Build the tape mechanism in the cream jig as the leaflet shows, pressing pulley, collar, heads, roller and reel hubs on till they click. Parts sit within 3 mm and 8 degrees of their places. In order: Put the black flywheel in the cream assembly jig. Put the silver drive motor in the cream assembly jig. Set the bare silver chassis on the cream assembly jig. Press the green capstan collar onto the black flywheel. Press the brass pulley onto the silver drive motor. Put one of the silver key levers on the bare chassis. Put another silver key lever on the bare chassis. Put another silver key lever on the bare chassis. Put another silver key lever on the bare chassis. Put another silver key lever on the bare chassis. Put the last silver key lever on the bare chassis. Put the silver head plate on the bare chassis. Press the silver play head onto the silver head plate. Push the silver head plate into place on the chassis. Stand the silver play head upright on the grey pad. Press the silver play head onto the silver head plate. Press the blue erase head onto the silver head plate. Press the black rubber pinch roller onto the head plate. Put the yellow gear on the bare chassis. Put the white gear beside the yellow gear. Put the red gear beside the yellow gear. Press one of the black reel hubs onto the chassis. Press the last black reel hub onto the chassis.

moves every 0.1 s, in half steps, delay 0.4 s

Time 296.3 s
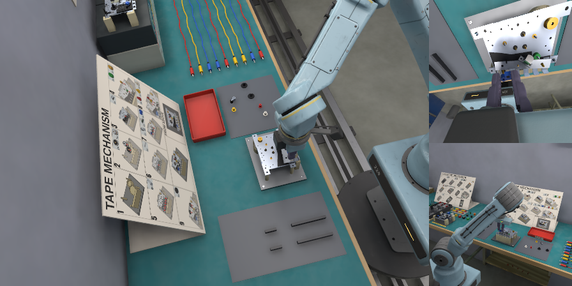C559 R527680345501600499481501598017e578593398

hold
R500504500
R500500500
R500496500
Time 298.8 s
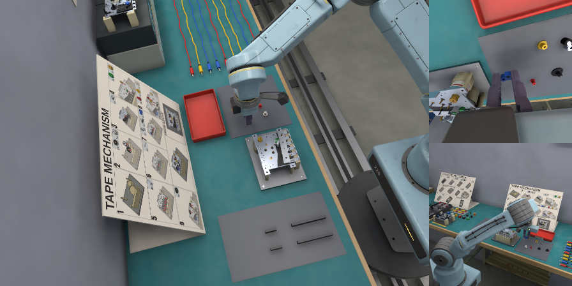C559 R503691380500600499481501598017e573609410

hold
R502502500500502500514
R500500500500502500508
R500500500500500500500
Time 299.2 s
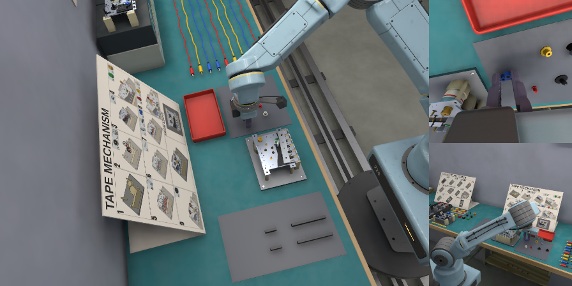C559 R503695380500600499481501598017e571612410

hold
hold
hold
R500498498
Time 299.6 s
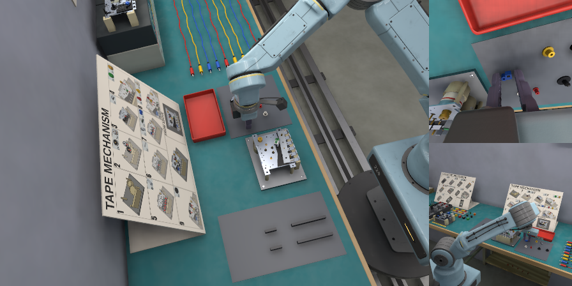C559 R503696380500600499482501598028e571612411

R500494498
R500480498
R503466496500496500500
R511456486500484500500
R521452473500468500493e521474496
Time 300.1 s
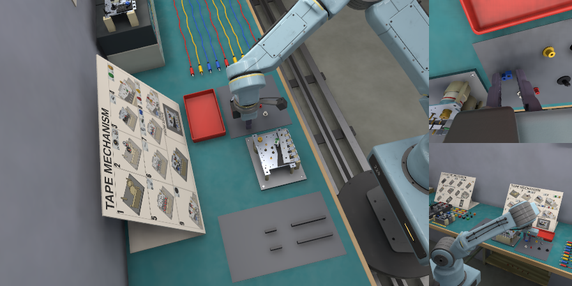C559 R503695380500600499482501598025e571612410

R534454460500450500500
R542462451500436500500
R547472444502430500500
R547478444502430500500
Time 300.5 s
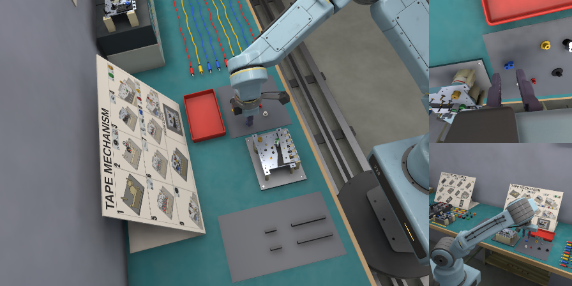C559 R505688377500600499474501596024e573608409

R545486445500432500500
R542492451500436500500
R531500463500452500500
R521506473500468500500
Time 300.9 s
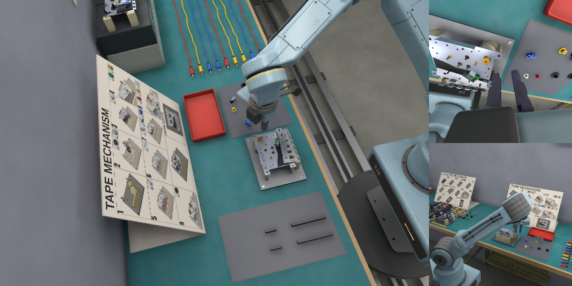C559 R514680366500600500432500574018e578602407

R510506488500484500500
hold
R500500500
hold
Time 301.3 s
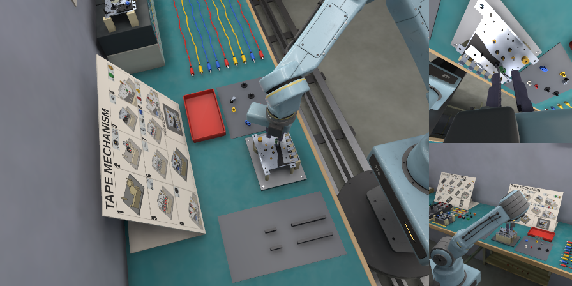C559 R522679357500600500408500539018e580599406

R500502500500502500500
R498504498500510500500
R497506495500516500500
R497508495500520500500
R498508498500520500500
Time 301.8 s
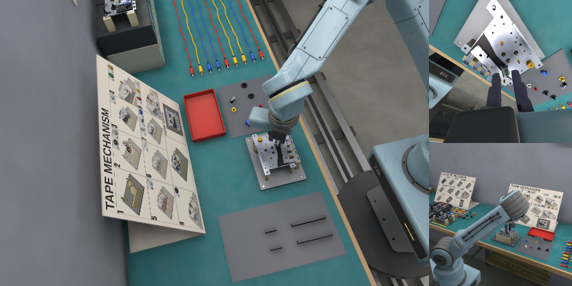C559 R523679356500600501406500535018e580599406

R500508498
R500508500500504500500
R500508500
R500508500
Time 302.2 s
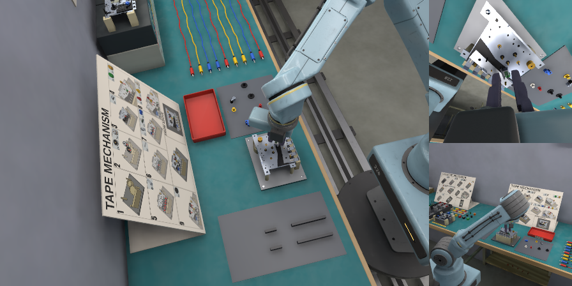C559 R522681355500600501411500546018e578599405

R498506500
R496502501500500500490
hold
hold
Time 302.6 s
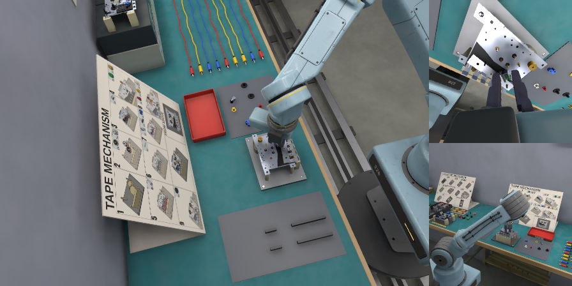C559 R522683355500600501413500549018e578600405

hold
hold
hold
R500500500500500500490
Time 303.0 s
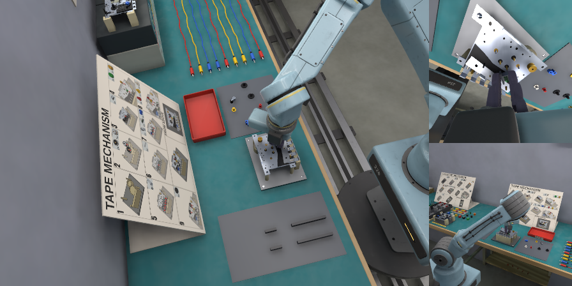C559 R522683355500600501413500549012e577600405

R500496500
R500492500
R500486500
R500482502500498500500
R502474513500492500500
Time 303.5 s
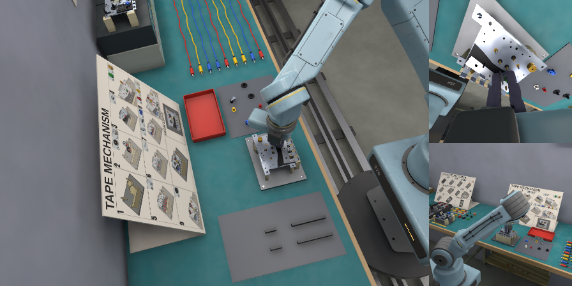C559 R522683355500600501413500549011e577600405

R505472527500484500500
R509484559500464500500
R512502586500446498500e548520548
R515524605498438498500e548534558
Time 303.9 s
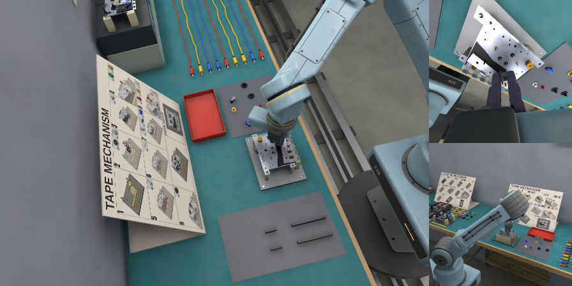C559 R522680355500600501413499549011e579599405

R515542605498436500500
R512552586500446502500
R511554563502460500500
R506548536502476500500
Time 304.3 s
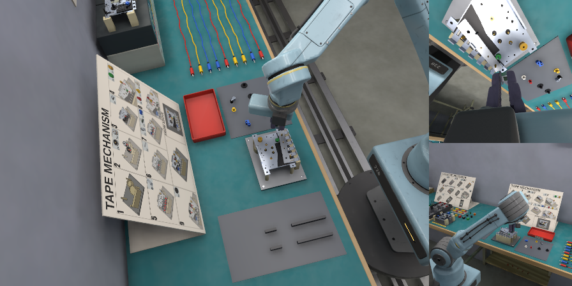C559 R523677367500600501403500525011e587599410

R501538514
R501520504500496500500
R500506500
hold
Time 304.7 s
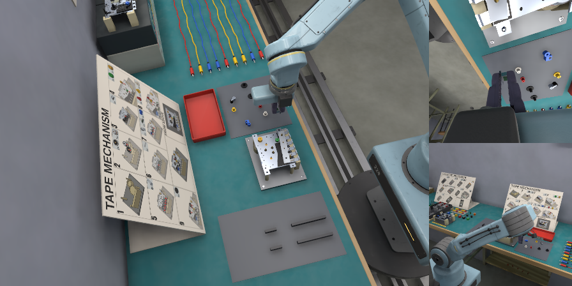C559 R526687386500600500401500486011e594607420

hold
R500506500488502498500
R500512500478502496500
R500514502482500497500
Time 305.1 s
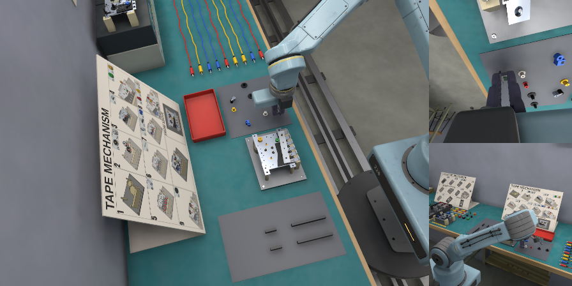C559 R527692388500600500402500480011e593610422

R500508500
R500504500
R500502500500500500515
R500500500500500500507
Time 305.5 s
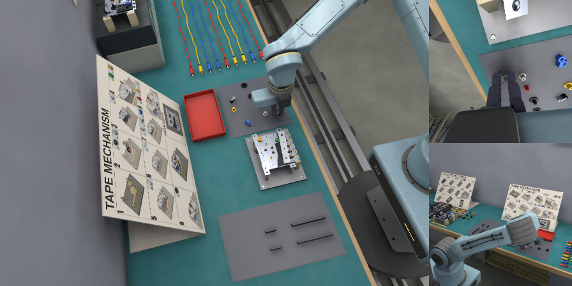C559 R527694388502600490402500481011e594614425

hold
hold
hold
hold
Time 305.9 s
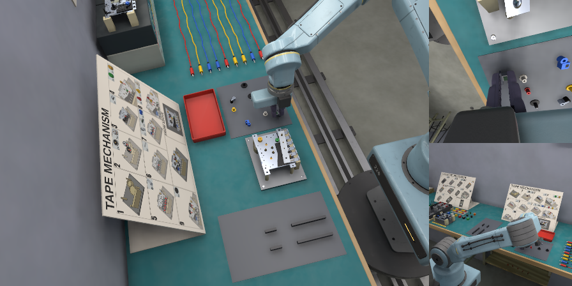C559 R527695388502599489402500481014e594615426

R502498500
R504496501
R504492501
R502486498
R499478494
R499468486500502500500
R500460467502504498500
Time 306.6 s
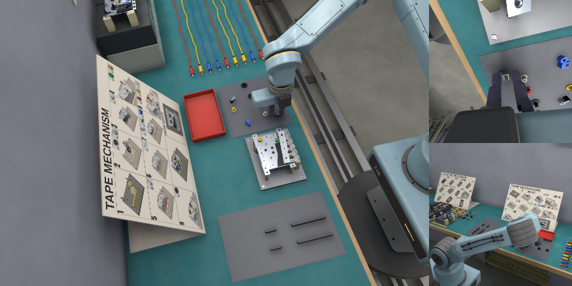C559 R527695388502599489402500481018e595615426

R502454445506506499492
R502454423508508501500e478462465
R502462413508510501500e470466462
R501470409506510501500
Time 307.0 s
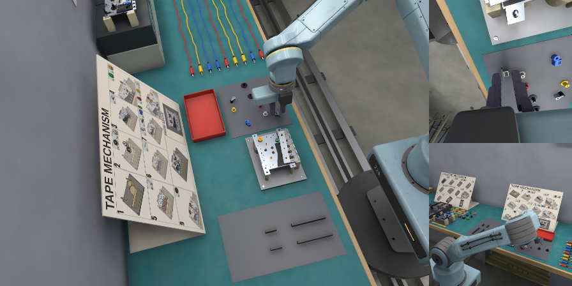C559 R527690386502599489402500482018e596612425

R503478409506510501500
R503488419506508501500
R500498433506506501500
R500508455504504501500
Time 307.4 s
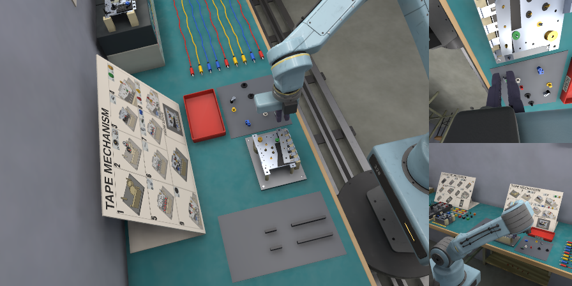C559 R527680369501600495401500488010e589602415

R501514474502504500500
R500510490
hold
R500500500
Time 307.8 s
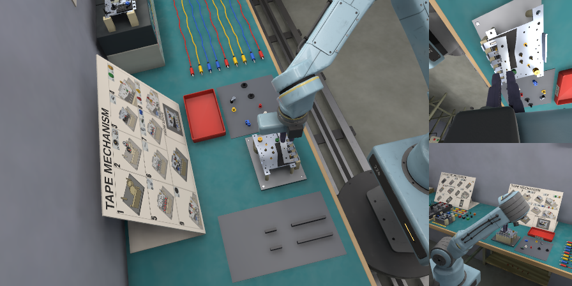C559 R528678353500600500400500494010e581598406

hold
R500500500500500498500
R498502500502500488500
R498504500504500478500
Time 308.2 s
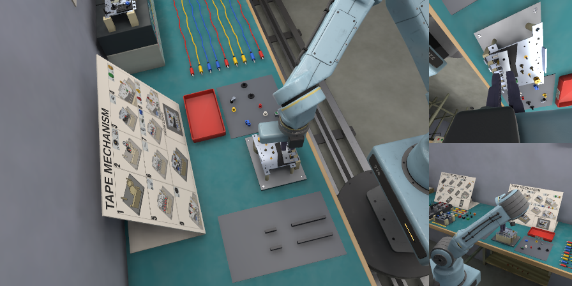C559 R528679350500600500400500495010e580599405

R496506499505500474500
R498504500505500474500
R498508500503500484500
R500510500
hold
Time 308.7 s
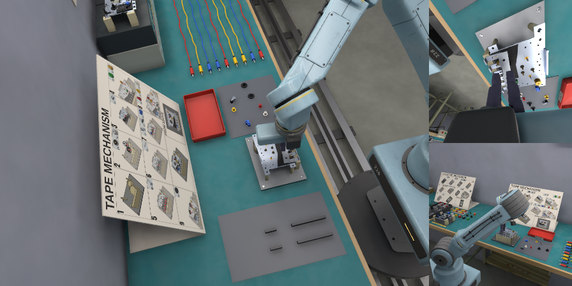C559 R527680350510599502401511496010e574600402

R498502500
hold
hold
R500500500500500500490
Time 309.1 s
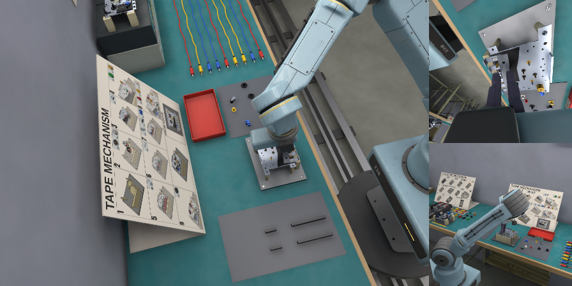C559 R527681350520598504402520496010e571601401

hold
hold
hold
hold
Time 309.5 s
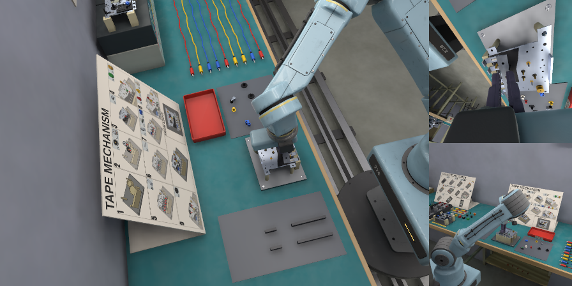C559 R527682350520598504402520496010e571601401

hold
hold
R500500500499500508500
R500498500497502516500
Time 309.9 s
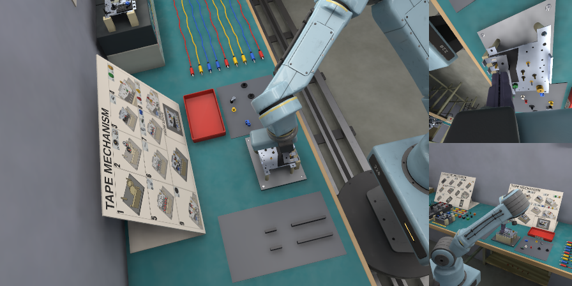C559 R527682350520598504402520496000e571601401

R502494500496502522500
R502492500495500526500
R502492500496500520500
R500492500498502510500
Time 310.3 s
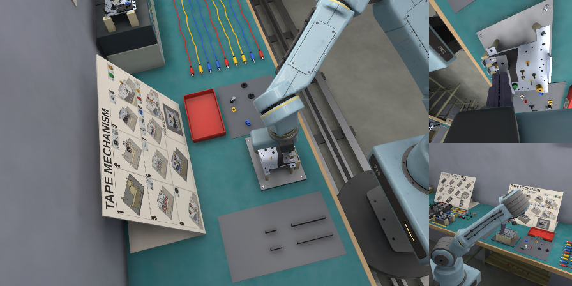C559 R527682350516599503401516496000e572601401

R500490500
R500488500500498502500
R502492500500490500500
R506498503500482500500
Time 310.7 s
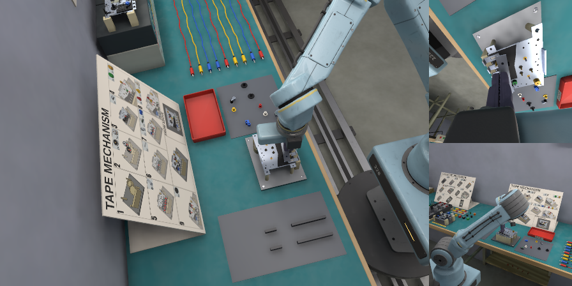C559 R527680350501600500400501497000e579598405

R507500503500480500500e504508511
R508500501500480500500
R506502501
R502500500500496500500
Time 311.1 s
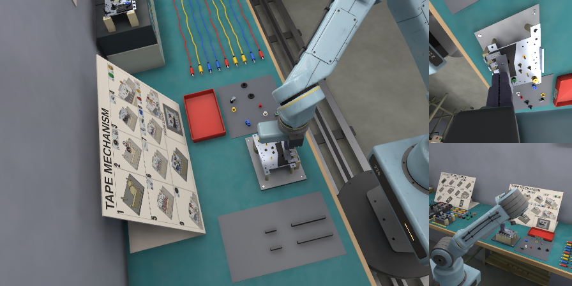C559 R527678350500600500400500492000e580598405

hold
R500500500
hold
R500504502
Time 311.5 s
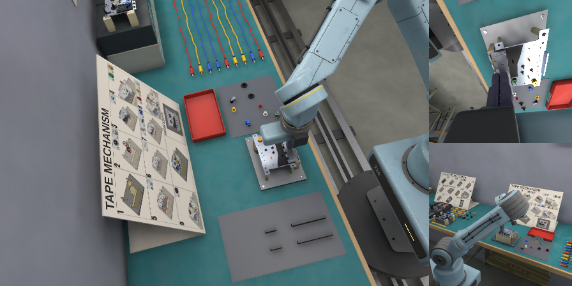C559 R529678351500600500402500481000e581599406

R500506502500498498500
R500510500
R500512500500500500500
R500514500
R500512500
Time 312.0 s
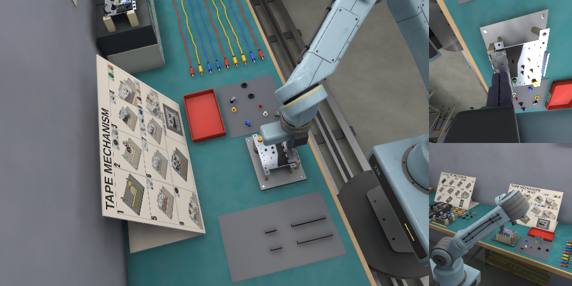C559 R529679351500600500402500480000e581599407

R500508500
hold
hold
R500502500500500500514
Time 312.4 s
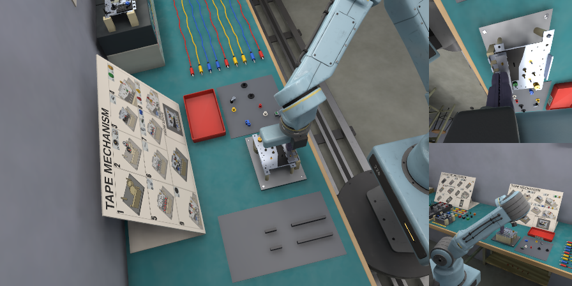C559 R529681351500600500402501480000e580600407

R500502500500500500503
hold
hold
hold
hold
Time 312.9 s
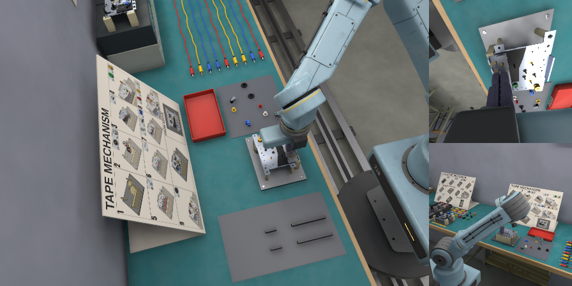C559 R529682351500600500402500480006e579600407

hold
hold
R502498500
R504494501
R502492500
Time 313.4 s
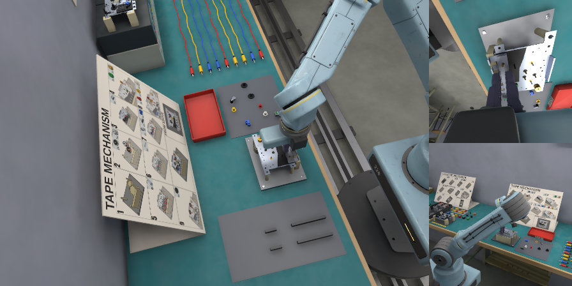C559 R529682351500600500402500480008e579601407

R500490500500502498500
R499484508501510494500
R497480518504522489500
R494482533508542479500
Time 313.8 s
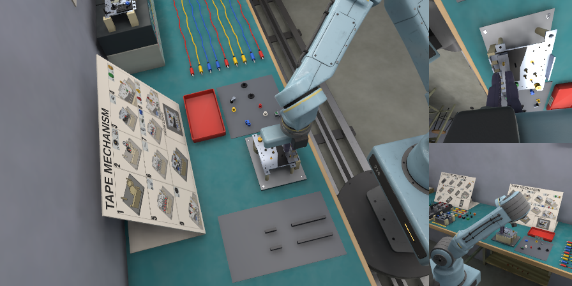C559 R529681351500600500402500480008e580600407

R492490545514558470509
R490496551521566465500
R488502553527568464500
R488506553531566467500
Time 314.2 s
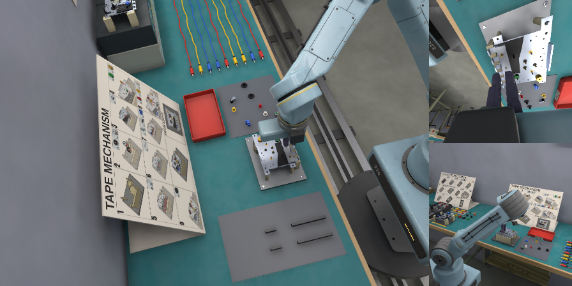C559 R529678354507600502401507492008e581598406

R490510555536566468500
R490514555542564469500
R488518555546562470500e443534479
R487526557551558469500e441558499
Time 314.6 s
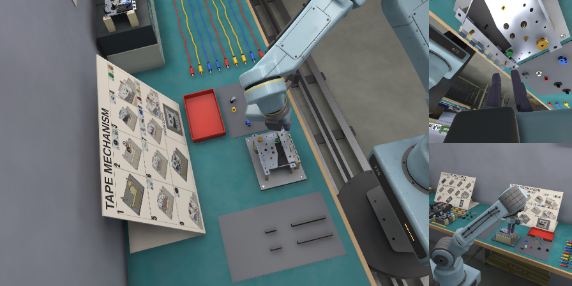C559 R526677367537592508418529549017e573598398

R488534553550552471500e442570507
R490542543545540478500e451564503
R492546531536528482500e460560505
R497544518520516490500e474550509
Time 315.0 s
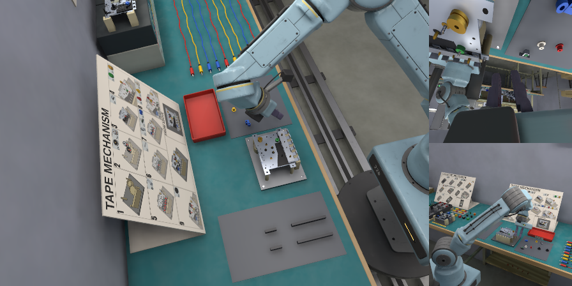C559 R524680377559580512452523585017e564601395

R499536506e486532510
R502520502e495516507
hold
R500500500502500500500
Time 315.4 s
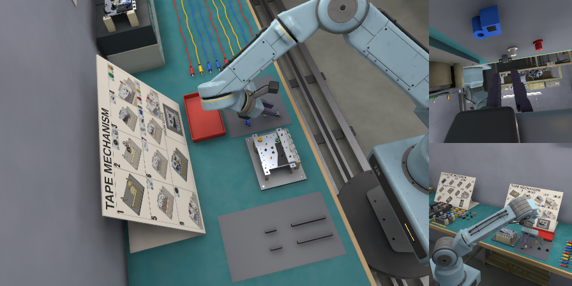C559 R522689385575565515480501598017e554615396

hold
hold
R504504503498498498500
R507510503
